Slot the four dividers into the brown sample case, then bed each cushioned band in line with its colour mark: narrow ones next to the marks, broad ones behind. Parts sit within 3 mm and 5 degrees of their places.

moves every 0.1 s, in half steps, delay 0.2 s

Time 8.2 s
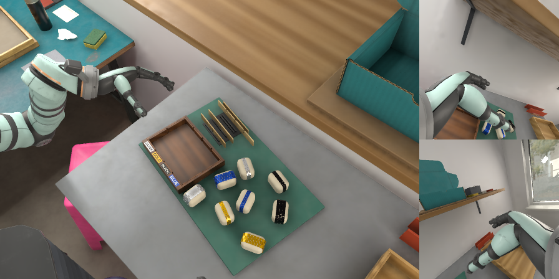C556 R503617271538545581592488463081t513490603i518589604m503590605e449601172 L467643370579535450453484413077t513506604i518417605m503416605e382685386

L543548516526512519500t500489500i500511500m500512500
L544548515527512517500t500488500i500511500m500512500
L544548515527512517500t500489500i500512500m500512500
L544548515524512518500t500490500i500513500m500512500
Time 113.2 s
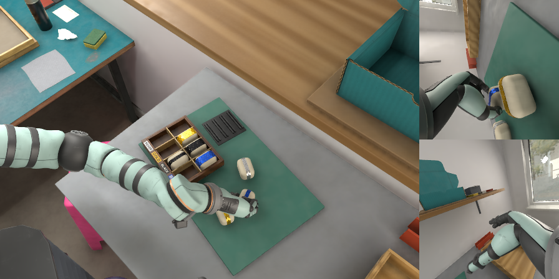C556 R503617271538545581592488463081t513490603i518589604m503590605e449601172 L510705343531574560411500545019t513483604i513440605m506464559e413679364

L467442518500510500500
L445462531500518500500
L424482543500526500500
L413494550500530500500
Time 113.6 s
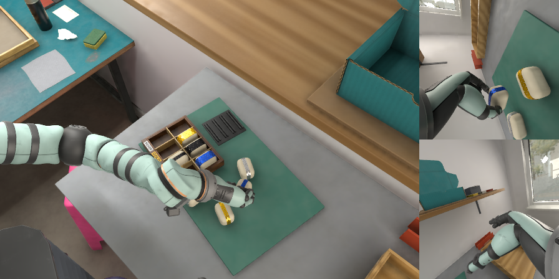C556 R503617271538545581592488463081t513490603i518589604m503590605e449601172 L508695344532574559412500548018t513482604i513440605m506464558e412678368

L408498554500530500500
L410502551499530502500
L416504547499530502500
L431508539500526500500
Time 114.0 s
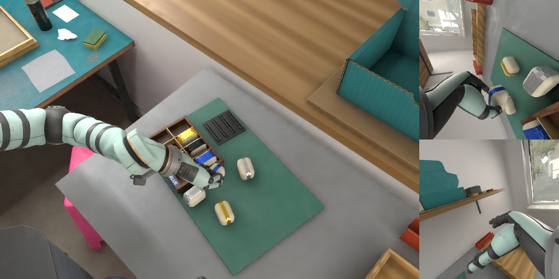C556 R503617271538545581592488463081t513490603i518589604m503590605e449601172 L490691355545573551425500566018t513482604i513440605m506464558e395679386

L451514529500522500500
L473514517499514502500
L487510508499508502500
L496506502
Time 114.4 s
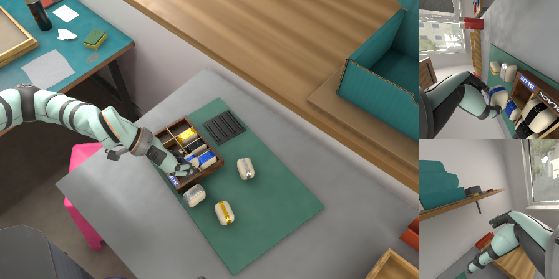C556 R503616271538545581592488463081t513490603i518589604m503590605e449601172 L476693363555573541440500580018t513482604i513440605m506464558e377674399

hold
hold
L497496500
hold
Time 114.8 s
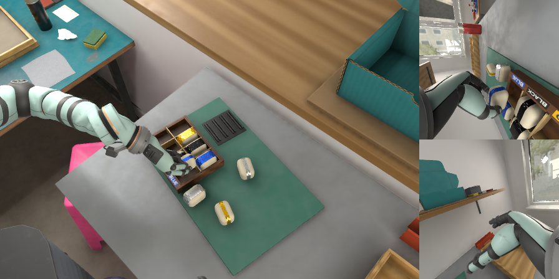C556 R503617271538545581592488463081t513490603i518589604m503590605e449601172 L474695364555574538443500582018t513482604i513440605m506464558e374673400

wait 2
L498502499
L498510499502502501500
L498522499
L498528499502500501500
L497528498
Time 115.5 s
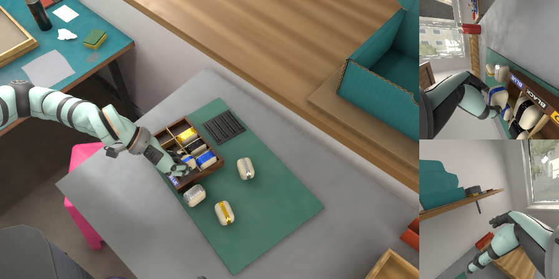C556 R503617271538545581592488463081t513490603i518589604m503590605e449601172 L474697364555574538443500582018t513482604i513440605m506464558e374673400

L497524498
L498516499
L497508500
hold
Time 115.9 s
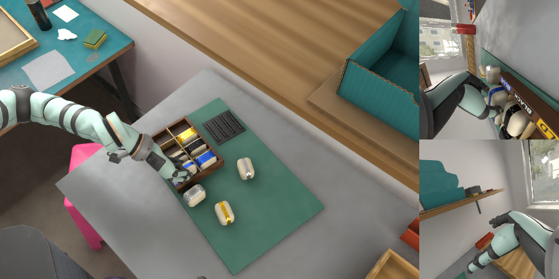C556 R503617271538545581592488463081t513490603i518589604m503590605e449601172 L474703363555574539443499582017t512482604i513440605m506464558e373676398

L499500502
hold
hold
hold
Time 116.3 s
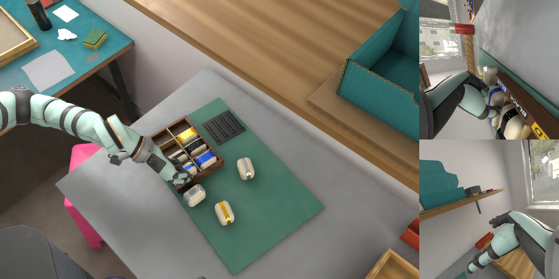C556 R503617271538545581592488463081t513490603i518589604m503590605e449601172 L474705364555574539443499582017t512482604i513440605m506464558e373677397

Lt500499500i500502500
Lt499500500i500500501
Lt500501500i500499500
Lt500502500i500498500
Lt500503500i500498499
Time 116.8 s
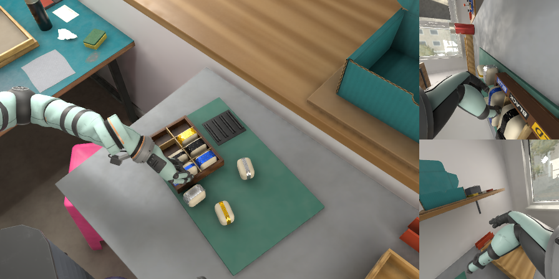C556 R503617271538545581592488463081t513490603i518589604m503590605e449601172 L474705364555574539443499582018t512482604i512439606m506464558e373677397

hold
Lt500503500
hold
hold
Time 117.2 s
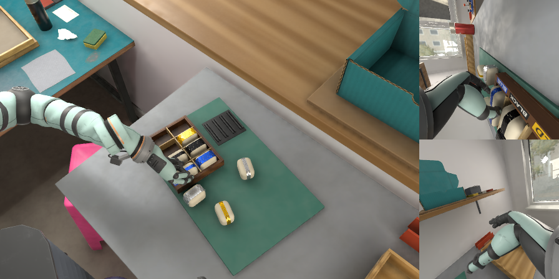C556 R503617271538545581592488463081t513490603i518589604m503590605e449601172 L474705363555574539443499582021t512484604i513437605m506464558e373677397

L498498499t500503500
L498492499t501503500
L498484499
L500476497
L499466494
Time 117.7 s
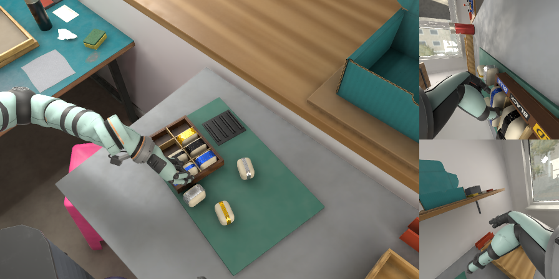C556 R503617271538545581592488463081t513490603i518589604m503590605e449601172 L475704363555574539443499582022t512485604i512437605m506464558e373677397

L504466481499496502500t500502500i500497500m500500502
L510478460496494505500m500500503
L512494444494492505500t500501500m500500504
L514506438494492505500
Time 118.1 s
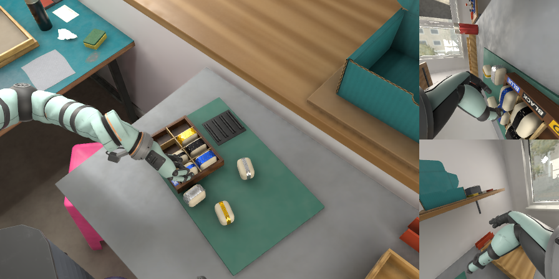C556 R503616271538545581592488463081t513490603i518589604m503590605e449601172 L475698361554574539442499582024t513487604i512436605m506464558e376675398

L512510447495494504500
L506508465497496500500
L500506483
hold
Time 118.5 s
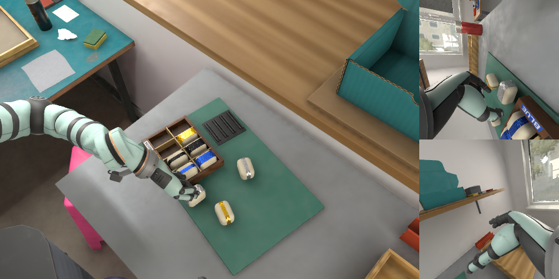C556 R503617271538545581592488463081t513490603i518589604m503590605e449601172 L478699349549578539438500578026t513488604i512434605m506464562e385680391

hold
hold
hold
hold
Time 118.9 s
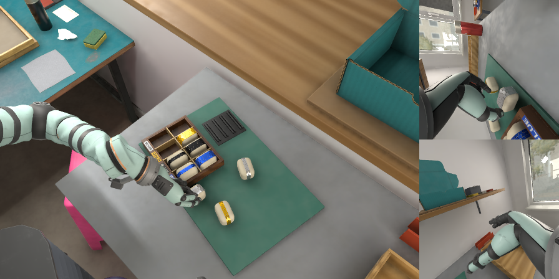C556 R503617271538545581592488463081t513490603i518589604m503590605e449601172 L478701347549578539437500578026t513488604i512434605m506464562e385682389

L500502500499500502500
L503510502
L504518505500498500500
L504522505t500497500i500502500
L503518502500500500500t500494500i500505500
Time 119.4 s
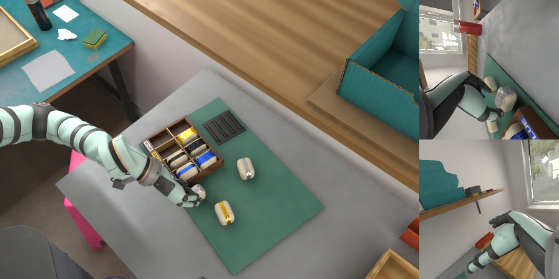C556 R503617271538545581592488463081t513490603i518589604m503590605e449601172 L479703347548579539437500578026t513488604i512434605m506464562e386682389

L500510500
L497504500t500501500
Lt500502500
Lt501497500i501503500
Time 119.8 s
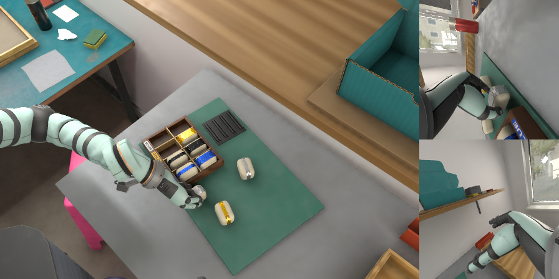C556 R503617271538545581592488463081t513490603i518589604m503590605e449601172 L480706348548579539437500578021t512484604i512438605m506464562e385683388

Lm500500498
Lm500500497
Lt500496500i500503500
L497492500m500500498
L498482499i500504500m500500498
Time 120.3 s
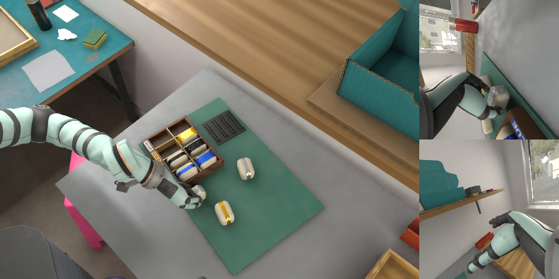C556 R503617271538545581592488463081t513490603i518589604m503590605e449601172 L480707348548579539437500578020t513484604i513439605m506464560e385683388

L500462500t500496499
L498446503t500495499i500505499
L494438515
L491442533
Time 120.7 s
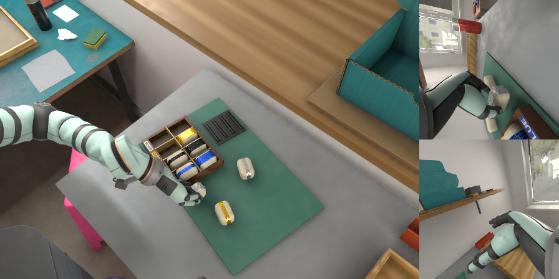C556 R503617271538545581592488463081t513490603i518589604m503590605e449601172 L480701348548579539437500578019t513483605i513440605m506464558e386682388

L484462558500502500500
L480480577500504500500
L478490591500504500500e446468542
L476496597500504500500e443468537
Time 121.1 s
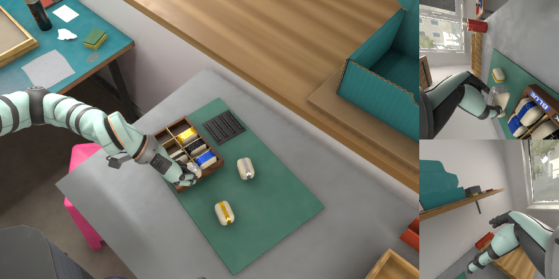C556 R503617271538545581592488463081t513490603i518589604m503590605e449601172 L478692357548579538438500578018t513482604i512441605m506464558e385675395

L476498597500504500500
L476498597
L477500592500502500500
L479502586500504500500
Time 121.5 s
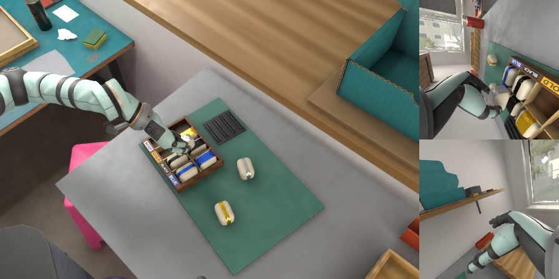C556 R503616271538545581592488463081t513490603i518589604m503590605e449601172 L473691378549579537440500580018t513482604i512441605m506464558e373667404

L483506570
L488510550503502500500
L493512527
L496510509
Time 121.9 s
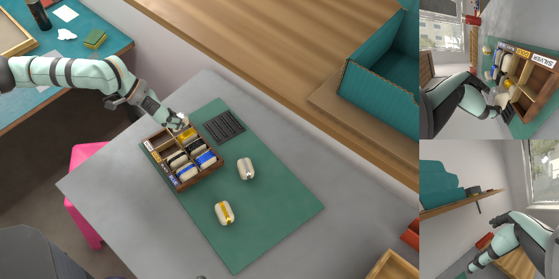C556 R503617271538545581592488463081t513490603i518589604m503590605e449601172 L469693396550579535442500582017t513482604i512441605m506464558e364660409

L497504500
hold
hold
hold
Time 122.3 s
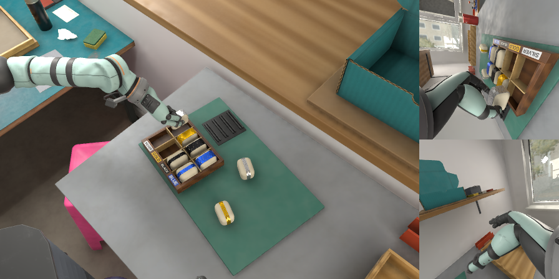C556 R503617271538545581592488463081t513490603i518589604m503590605e449601172 L469695398550579536442499582017t513482604i512441605m506464558e363660409

hold
hold
hold
L500496497
Lt499496500i501504500
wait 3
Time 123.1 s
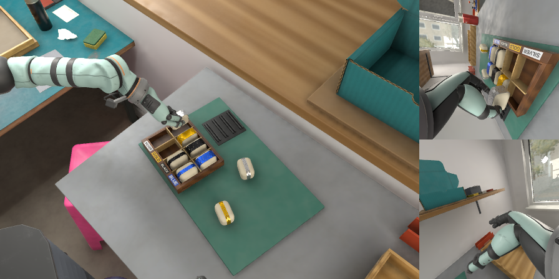C556 R503617271538545581592488463081t513490603i518589604m503590605e449601172 L469695398550579536442499582017t513482604i513441605m506464558e363660409

L496502499499502502500
L494510501
L496520502499502502500
L498526503
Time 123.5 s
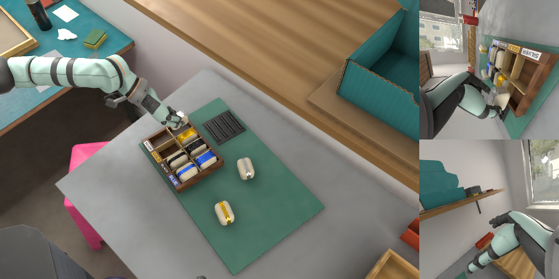C556 R503617271538545581592488463081t513490603i518589604m503590605e449601172 L469696398550579535443499582017t512482605i513441605m506464558e363660409

L497526500499500502500
L496524499e501520488
L497516500
L498508499
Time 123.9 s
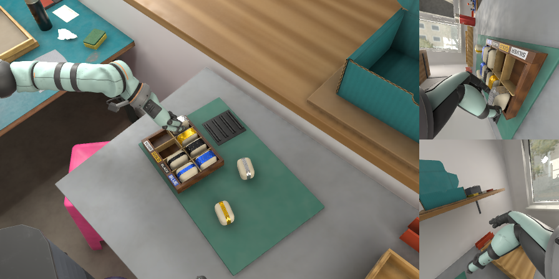C556 R503617271538545581592488463081t513490603i518589604m503590605e449601172 L468702398549580534444499583017t512482605i513441605m506464558e363663407

hold
hold
hold
hold
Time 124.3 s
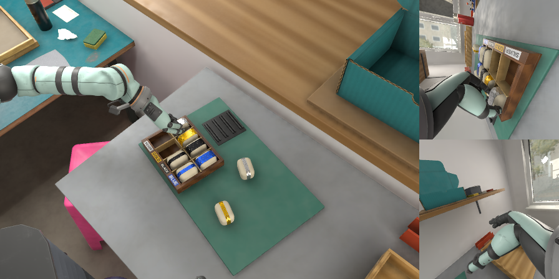C556 R503617271538545581592488463081t513490603i518589604m503590605e449601172 L468704398549580534444500583017t512482605i513441605m506464558e363665406

hold
Lt501491498i501507498
Lt501486497i501512497m500499498
Lt502483496i502515496m500500498
L499496502t501488497i501511497
Lt500497499i500503499m500501501
L497494500t500502500i500499500m500500502
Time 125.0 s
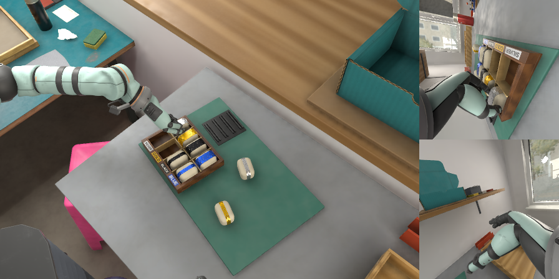C556 R503617271538545581592488463081t513490603i518589604m503590605e449601172 L468704398549580534444499583016t512481605i513442605m506463557e363665406

L497486500t500503500i500498500
L497476500t500503500i500497500
L499466494500498500500t500503500i500497500
L505464484500492500500i500497500m500500501
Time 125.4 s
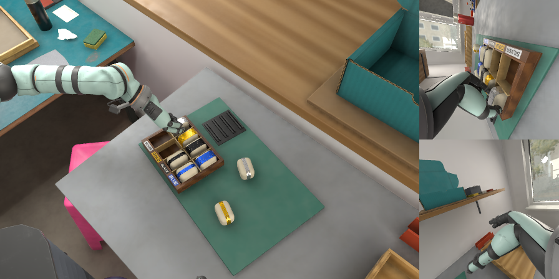C556 R503617271538545581592488463081t513490603i518589604m503590605e449601172 L468704399549580534444499583017t512482604i513441605m506464557e363664406

L514472468501484498500t500506500i500493500m500500503
L521484451503474500500m500500503
L528492439503468500500m500500503
L533494432501464498500
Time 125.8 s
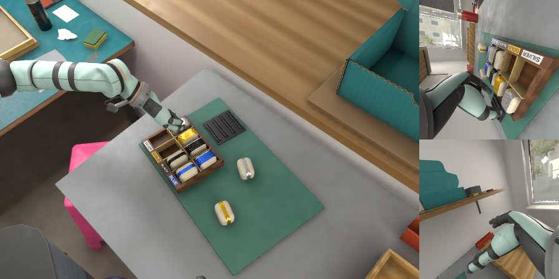C556 R503616271538545581592488463081t513490603i518589604m503590605e449601172 L469697397548580537440499580022t512485604i513438605m506463558e364662407

L532496429501462498500
L531496431501460498500m499500501e570560439
L531496431501462498500e574556430
L531498431501462498500
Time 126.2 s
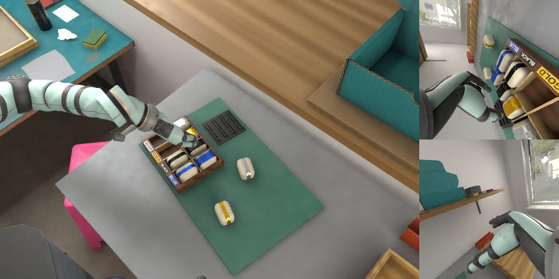C556 R503617271538545580592488463081t513490603i518589604m503590605e449601172 L476696382535579550420498560029t512489604i513432605m506463562e376672400

L533498432503462500500
L533498432503462500500
L531498431503462500500
L533498432503462500500
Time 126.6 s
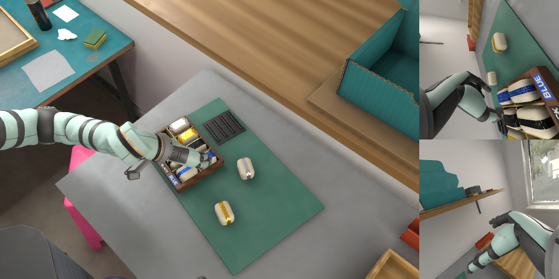C556 R503617271538545580592488463081t513490603i518589604m503590605e449601172 L483696367520578559406498534029t512490604i513432605m505464562e392683383

L533498432501462498500
L531498434501462498500
L529500437503462500500e555476412
L528504439503464500500e556462427
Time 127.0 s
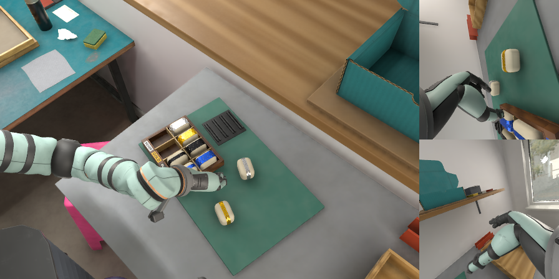C556 R503617271538545580592488463081t513490603i518589604m503590605e449601172 L490696354504577563400498508029t512490604i513432605m505464562e407686361

L525510449501466498500e551456438
L519514461501468498500e542456446
L512512474501476498500e531464461
L505510486501484498500e519476477
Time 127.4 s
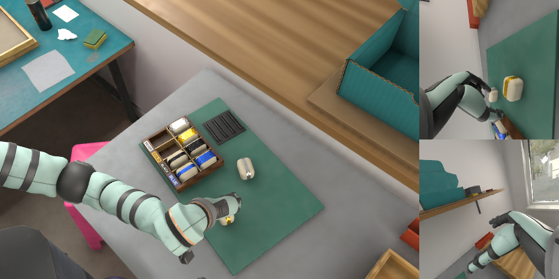C556 R503617271538545581592488463081t513490603i518589604m503590605e449601173 L497698339484576563403498476029t512490604i513432605m505464562e419679343

L501504496
hold
L497498500498500499500
hold
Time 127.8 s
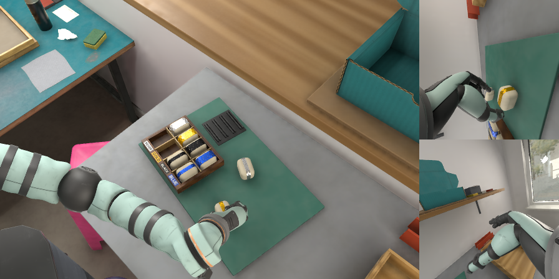C556 R503617271538545581592488463081t513490603i518589604m503590605e449601173 L499701334476575561407499463029t512490604i513432605m505464562e423673337

L497496500
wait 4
L496498502
L495498504
hold
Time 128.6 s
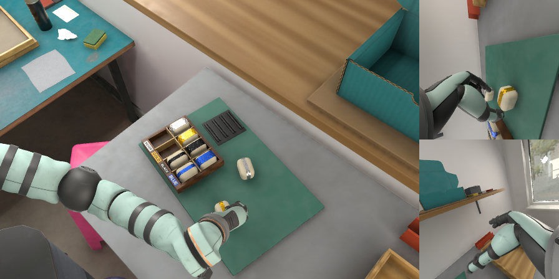C556 R503617271538545581592488463081t513490603i518589604m503590605e449601173 L499701334476576561407500463029t512490604i513432605m505464562e423673337

hold
hold
L496502505
L497508508e503496510
L497516508e505494516
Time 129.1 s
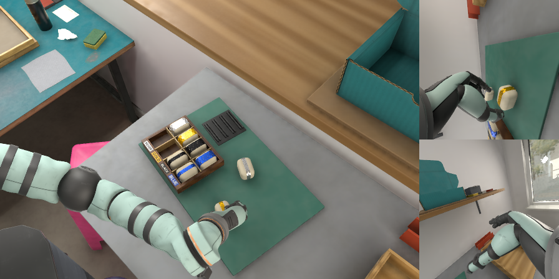C556 R503617271538545581592488463081t513490603i518589604m503590605e449601173 L498701335476576560407500463029t512490604i513432605m505464562e423674337

L497522508t501497500i500503500e504494518
L495518506t501495500i500505500e503494512
L495510504t500495500e504494508
Lt500495500i500505500
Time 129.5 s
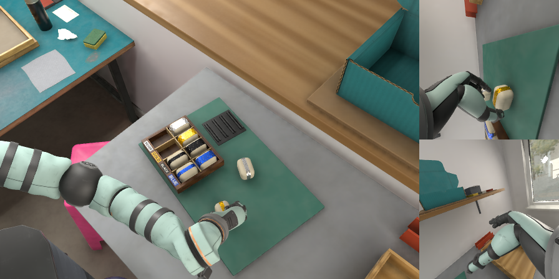C556 R503617271538545581592488463081t513490603i518589604m503590605e449601173 L498704336476576561407500463029t512490604i513432605m505464562e424673340

L497498500t500496500i500504500
Lt500496500i500504500
Lt500499500i500501500
Lt500497500i500503500m501500498
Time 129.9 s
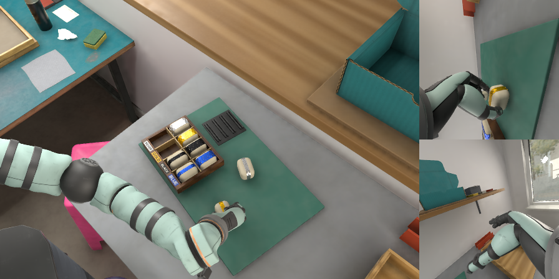C556 R503617271538545581592488463081t513490603i518589604m503590605e449601173 L498707336476576561407500463021t513484604i513438605m505464562e424673342

hold
L497490500t500496499i500505499m500500497
L497482500t500495499i500505499e506490505
L496462502m500500498e512482514
L496444502m500500498e515476521
L491438508500506500500e510484530
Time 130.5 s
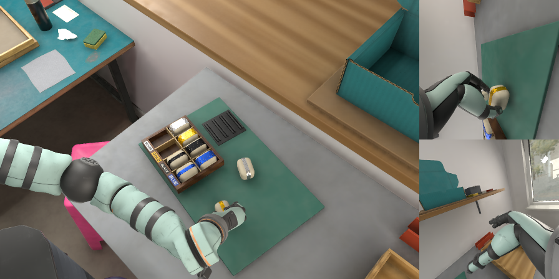C556 R503617271538545581592488463081t513490603i518589604m503590605e449601173 L498706336476576560407499463019t513483604i513439605m505463560e424672342

L484442518500512500500e496498539
L473462530500522500500e480512557
L463482540500530500500e467520578
L458492544500534500500e459516589
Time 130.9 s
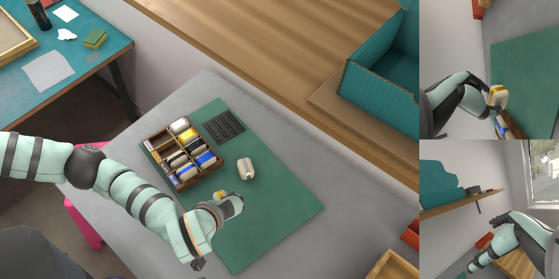C556 R503617271538545581592488463081t513490603i518589604m503590605e449601173 L497694338478576561406500467018t513482604i513440605m505463558e425670349

L457496548502534501500e452512589
L457498548502536501500e447504588
L457500548500536500500e444492593
L457500548500536500500e441480593
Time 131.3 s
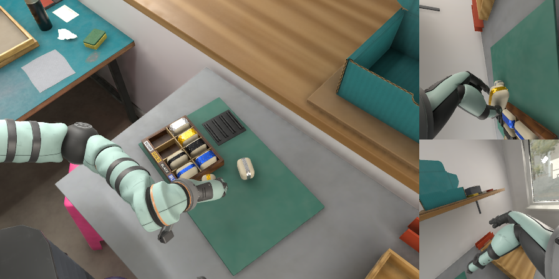C556 R503617271538545581592488463081t513490603i518589604m503590605e449601172 L490691346493576565401500489018t513482604i513440605m505464557e416674368

L457500548500536500500e438470591
L457500548499536502500
L458498551499536502500
L458498551499536502500
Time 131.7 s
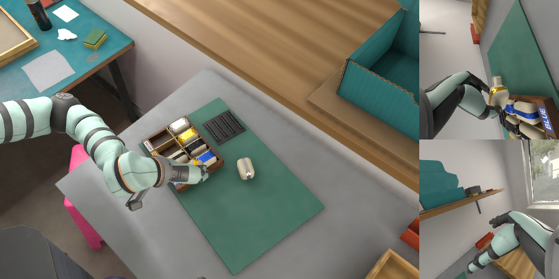C556 R503617271538545581592488463081t513490603i518589604m503590605e449601172 L482691357512575565402500517018t513482604i513440605m505464557e403670388

L459498549500536500500
L459498549500536500500
L459498549498536499500
L460500548497536500500
